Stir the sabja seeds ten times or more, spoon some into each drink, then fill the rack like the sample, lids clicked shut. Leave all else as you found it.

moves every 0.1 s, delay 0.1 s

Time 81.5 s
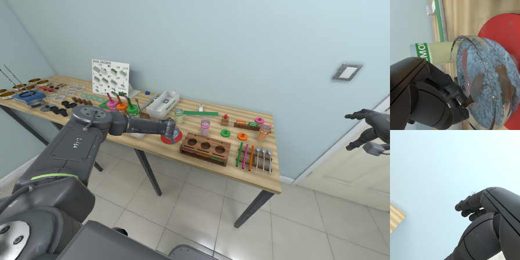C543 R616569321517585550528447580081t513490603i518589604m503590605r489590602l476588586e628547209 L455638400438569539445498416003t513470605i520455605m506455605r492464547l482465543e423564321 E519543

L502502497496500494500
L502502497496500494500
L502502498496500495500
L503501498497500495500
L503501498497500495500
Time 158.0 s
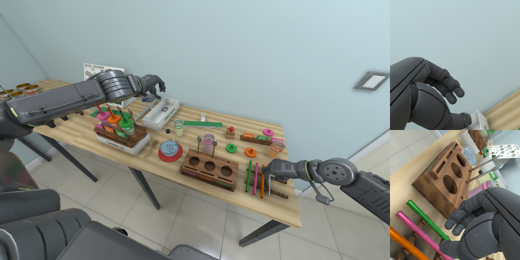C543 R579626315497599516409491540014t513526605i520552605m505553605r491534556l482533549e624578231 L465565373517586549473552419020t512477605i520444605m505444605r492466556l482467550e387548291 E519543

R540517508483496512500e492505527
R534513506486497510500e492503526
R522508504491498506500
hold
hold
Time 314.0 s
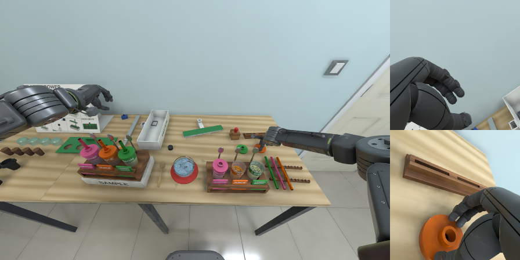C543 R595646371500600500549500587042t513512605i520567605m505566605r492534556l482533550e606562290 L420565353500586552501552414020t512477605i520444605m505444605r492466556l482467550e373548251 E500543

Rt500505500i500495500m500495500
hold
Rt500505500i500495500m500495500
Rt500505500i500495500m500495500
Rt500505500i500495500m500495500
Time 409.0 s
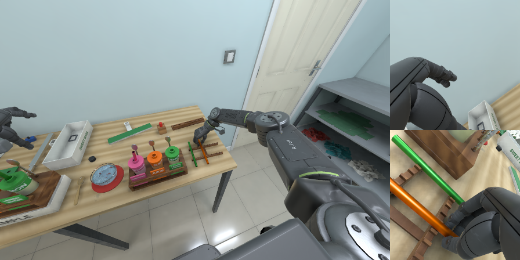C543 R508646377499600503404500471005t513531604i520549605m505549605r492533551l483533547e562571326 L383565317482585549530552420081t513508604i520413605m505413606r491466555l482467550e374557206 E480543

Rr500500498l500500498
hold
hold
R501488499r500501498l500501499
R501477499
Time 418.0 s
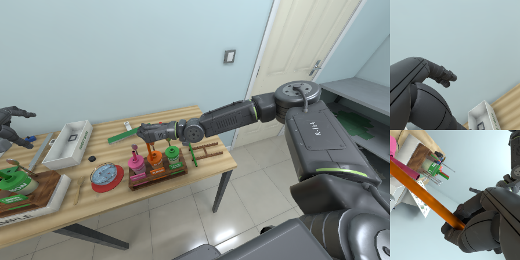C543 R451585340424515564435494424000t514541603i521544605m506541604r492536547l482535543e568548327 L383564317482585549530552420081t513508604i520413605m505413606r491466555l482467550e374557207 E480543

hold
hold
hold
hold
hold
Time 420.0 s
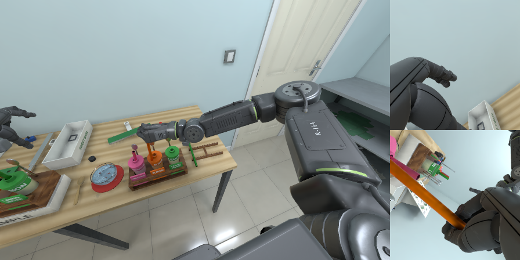C543 R451585340424515564435494424000t514541603i520544605m506541604r492536547l482535543e568548327 L383564317482585549530552420081t513508604i520413605m505413606r491466555l482467550e374557207 E480543

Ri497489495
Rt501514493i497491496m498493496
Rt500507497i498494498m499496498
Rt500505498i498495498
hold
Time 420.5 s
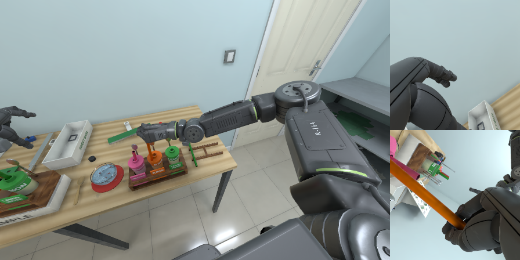C543 R451585340424515564435494424000t513541603i520545606m504540604r492536547l482535543e568548327 L383564317482585549530552420081t513508604i520413605m505413606r491466555l482467550e374557207 E480543

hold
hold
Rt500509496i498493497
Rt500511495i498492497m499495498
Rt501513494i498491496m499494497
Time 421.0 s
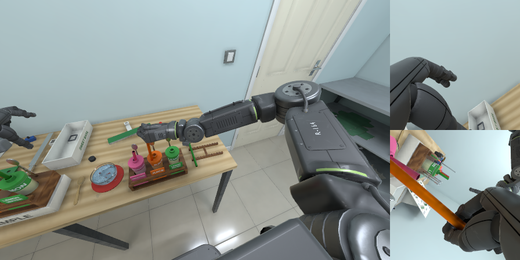C543 R451585340424515564435494424000t514540603i520545605m505540604r492536547l482535543e568548327 L383564317482585549530552420081t513508604i520413605m505413606r491466555l482467550e374557207 E480543

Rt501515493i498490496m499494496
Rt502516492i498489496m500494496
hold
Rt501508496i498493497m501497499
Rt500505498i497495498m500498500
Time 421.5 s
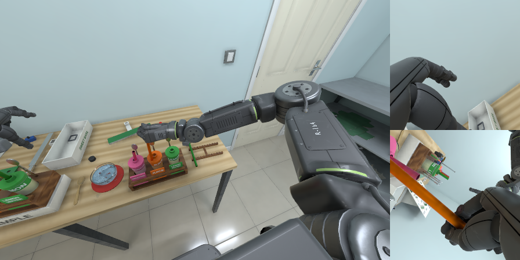C543 R451585340424515564435494424000t514542603i521544605m505539603r492536547l482535543e568548327 L383564317482585549530552420081t513508604i520413605m505413606r491466555l482467550e374557207 E480543

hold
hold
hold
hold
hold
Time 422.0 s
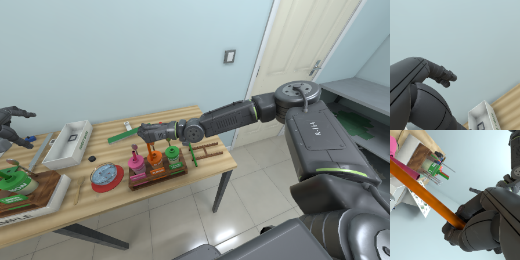C543 R451585340424515564435494424000t514540603i520545606m505538604r492536547l482535543e568548327 L383564317482585549530552420081t513508604i520413605m505413606r491466555l482467550e374557207 E480543

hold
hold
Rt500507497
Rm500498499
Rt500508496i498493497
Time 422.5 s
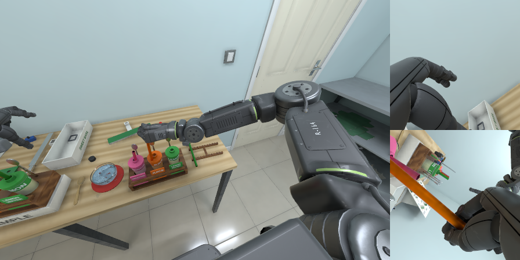C543 R451585340424515564435494424000t514540603i520545606m505538604r492536547l482535543e568548327 L383564317482585549530552420081t513508604i520413605m505413606r491466555l482467550e374557207 E480543

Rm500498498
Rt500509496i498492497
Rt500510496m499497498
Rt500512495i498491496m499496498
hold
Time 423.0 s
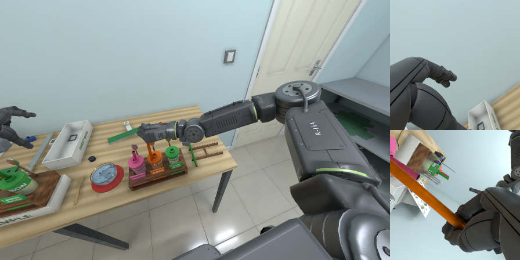C543 R451585340424515564435494424000t514541603i520545606m505538603r492536547l482535543e568548327 L383564317482585549530552420081t513508604i520413605m505413606r491466555l482467550e374557207 E480543

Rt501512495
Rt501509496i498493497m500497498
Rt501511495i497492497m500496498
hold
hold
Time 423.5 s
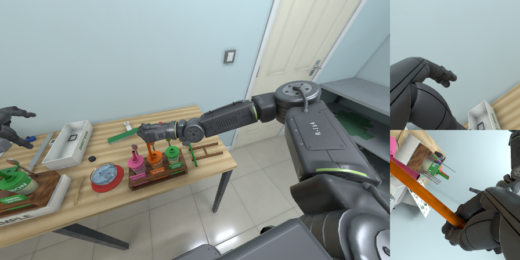C543 R451585340424515564435494424000t514541603i520545606m505538604r492536547l482535543e568548327 L383564317482585549530552420081t513508604i520413605m505413606r491466555l482467550e374557207 E480543

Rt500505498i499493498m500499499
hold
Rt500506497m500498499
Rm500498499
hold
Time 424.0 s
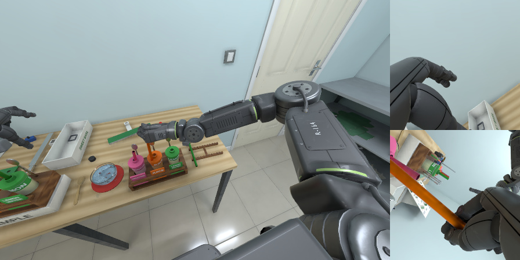C543 R451585340424515564435494424000t514541603i521544606m505538603r492536547l482535543e568548327 L383564317482585549530552420081t513508604i520413605m505413606r491466555l482467550e374557207 E480543

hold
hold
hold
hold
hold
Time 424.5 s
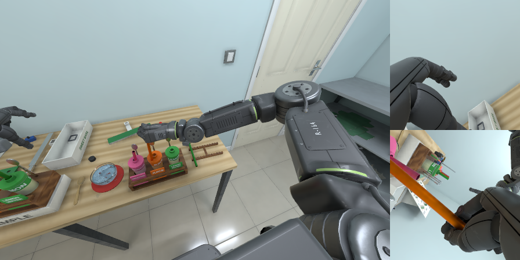C543 R451585340424515564435494424000t514541603i521544606m505538603r492536547l482535543e568548327 L383564317482585549530552420081t513508604i520413605m505413606r491466555l482467550e374557207 E480543

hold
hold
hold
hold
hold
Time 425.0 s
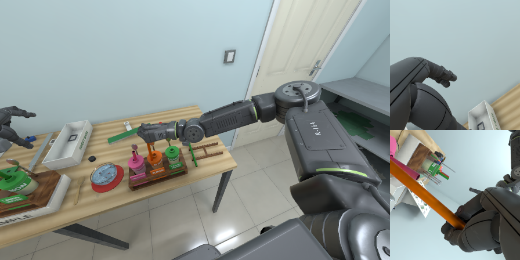C543 R451585340424515564435494424000t514541603i521544606m505538603r492536547l482535543e568548327 L383564317482585549530552420081t513508604i520413605m505413606r491466555l482467550e374557207 E480543

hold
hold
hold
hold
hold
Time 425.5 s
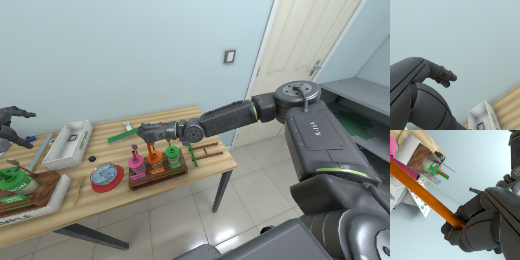C543 R451585340424515564435494424000t514541603i521544606m505538603r492536547l482535543e568548327 L383564317482585549530552420081t513508604i520413605m505413606r491466555l482467550e374557207 E480543

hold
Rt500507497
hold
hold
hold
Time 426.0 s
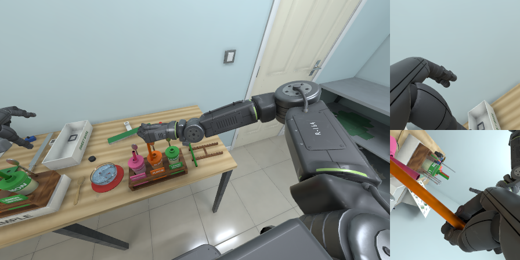C543 R451585340424515564435494424000t514541603i521544606m505538603r492536547l482535543e568548327 L383564317482585549530552420081t513508604i520413605m505413606r491466555l482467550e374557207 E480543

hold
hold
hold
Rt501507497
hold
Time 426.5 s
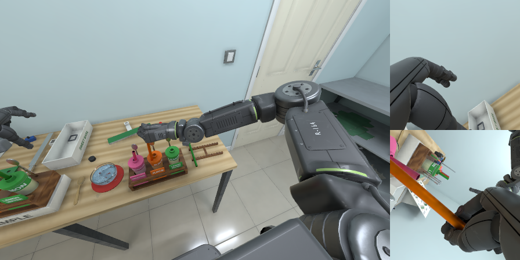C543 R451585340424515564435494424000t514541603i521544606m505538603r492536547l482535543e568548327 L383564317482585549530552420081t513508604i520413605m505413606r491466555l482467550e374557207 E480543

hold
Ri497493497
hold
hold
Rt499506498i498494498
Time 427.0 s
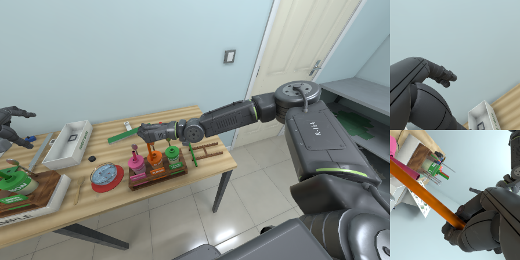C543 R451585340424515564435494424000t514541603i520545606m505538603r492536547l482535543e568548327 L383564317482585549530552420081t513508604i520413605m505413606r491466555l482467550e374557207 E480543

hold
hold
R501499498501500501500
R501498497502500501500
R500498495504500502500
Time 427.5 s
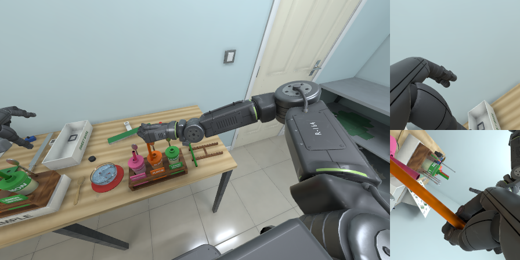C543 R451585340424515564435494424000t514541603i520545606m505538603r492536547l482535543e568548327 L383564317482585549530552420081t513508604i520413605m505413606r491466555l482467550e374557207 E480543

R500497494505500503500
R500496493506500503500
R500496493506500503500
R500496493506500503500t499505498m500499500r500500501
R500497494505500503500l500500501
